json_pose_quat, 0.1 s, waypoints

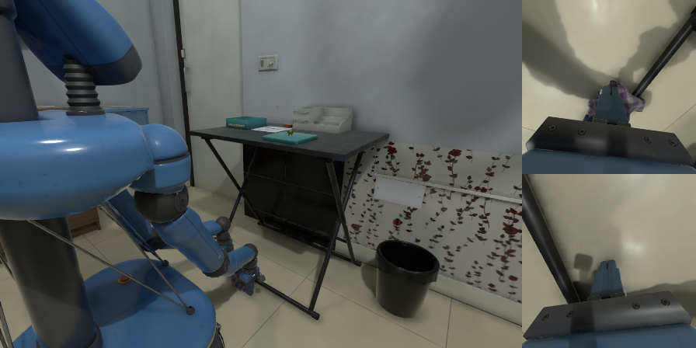R 529 -66 16, 0 0 -100, -100 -2 0, 2. L 520 93 103, 0 0 -100, 95 31 0, 2. Base. Camera -178 -717 922, 73 60 -31, 64 -77 0
{"right": {"position": [0.529, -0.066, 0.016], "rotation": [0.000, -0.715, 0.699, 0.002], "gripper": 0.002}, "left": {"position": [0.520, 0.093, 0.103], "rotation": [0.001, 0.587, 0.810, 0.001], "gripper": 0.002}, "base": [0.000, 0.000, 0.000]}

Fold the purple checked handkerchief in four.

{"right": {"position": [0.529, -0.066, 0.022], "rotation": [0.001, -0.715, 0.699, 0.001], "gripper": 0.000}, "left": {"position": [0.520, 0.093, 0.105], "rotation": [-0.001, 0.585, 0.811, -0.002], "gripper": 0.003}}
